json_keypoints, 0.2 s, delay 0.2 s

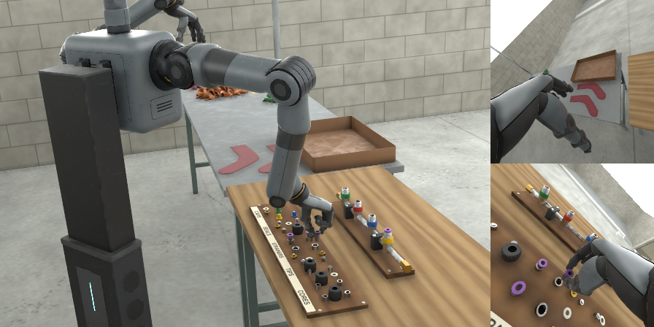R 310 -431 56, 0 -1 -100, 83 -55 1, 4, tips 16 32 123, 25 62 124, 6 44 68, -13 40 61. L 561 230 530, 0 0 -100, -100 0 0, 96, tips 17 13 122, 29 -106 123, 6 -107 125, -18 -107 121. Base. Camera -1036 -1279 841, 73 59 -34, 61 -79 -7
{"right": {"points": [310.1, -430.0, 176.3, 300.4, -424.9, 56.2, 320.2, -438.0, 56.4], "thumb": [16.1, 32.5, 123.0], "index": [24.8, 61.7, 124.2], "middle": [5.6, 43.8, 68.2], "ring": [-13.2, 40.3, 60.5]}, "left": {"points": [560.6, 230.0, 650.3, 502.5, 230.0, 530.3, 618.5, 230.0, 530.3], "thumb": [17.0, 12.7, 122.0], "index": [29.1, -106.0, 123.5], "middle": [5.6, -106.9, 124.6], "ring": [-18.0, -107.0, 121.0]}, "base": [0.0, 0.0, 0.000]}

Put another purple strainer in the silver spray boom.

{"right": {"points": [364.6, -483.4, 224.2, 361.4, -482.5, 103.8, 378.1, -493.5, 104.9], "thumb": [17.7, 39.2, 121.2], "index": [23.9, 55.6, 122.3], "middle": [5.6, 44.4, 64.5], "ring": [-13.2, 40.3, 57.9]}, "left": {"points": [560.4, 230.1, 650.4, 502.4, 230.1, 530.4, 618.4, 230.1, 530.3]}, "base": [-0.1, 0.0, 0.000]}
